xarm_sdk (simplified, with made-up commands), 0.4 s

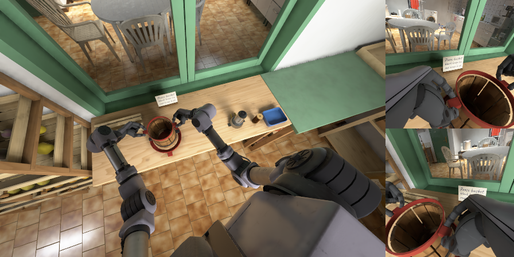R 499 -170 187, 6 68 -73, 96 -25 -15, 7, tips 15 31 124, 22 62 125, 5 45 63, -12 43 56, -28 40 51. L 577 1 189, -46 -49 -74, -83 54 15, 7, tips 15 -32 124, 22 -62 125, 5 -45 63, -12 -43 56, -28 -40 51. Base. Head -41 68. Camera 203 -38 876, 28 -25 -93, -66 -75 0
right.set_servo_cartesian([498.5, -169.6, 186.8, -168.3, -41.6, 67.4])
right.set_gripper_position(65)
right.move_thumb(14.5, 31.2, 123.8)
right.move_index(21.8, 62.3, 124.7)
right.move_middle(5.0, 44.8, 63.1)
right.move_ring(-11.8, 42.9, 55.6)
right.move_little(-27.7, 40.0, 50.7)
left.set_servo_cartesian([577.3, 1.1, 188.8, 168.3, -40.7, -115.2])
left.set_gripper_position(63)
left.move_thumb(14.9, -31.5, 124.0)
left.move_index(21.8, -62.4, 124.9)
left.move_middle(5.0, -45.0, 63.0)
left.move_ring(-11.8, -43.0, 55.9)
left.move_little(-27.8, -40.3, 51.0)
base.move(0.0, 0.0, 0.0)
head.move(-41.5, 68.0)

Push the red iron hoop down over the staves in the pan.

right.set_servo_cartesian([498.8, -169.8, 179.8, -167.8, -41.8, 68.1])
right.set_gripper_position(0)
right.move_thumb(20.0, 69.9, 104.0)
right.move_index(18.8, 25.4, 102.7)
right.move_middle(5.0, 44.8, 63.0)
right.move_ring(-11.6, 42.1, 56.3)
right.move_little(-27.5, 40.1, 50.6)
left.set_servo_cartesian([576.6, 2.1, 181.4, 167.6, -40.5, -114.8])
left.set_gripper_position(0)
left.move_thumb(20.7, -70.4, 103.9)
left.move_index(18.8, -24.5, 102.9)
left.move_middle(5.0, -45.0, 63.1)
left.move_ring(-11.6, -42.6, 55.9)
left.move_little(-27.6, -40.4, 51.0)
base.move(0.1, 0.3, 0.0)
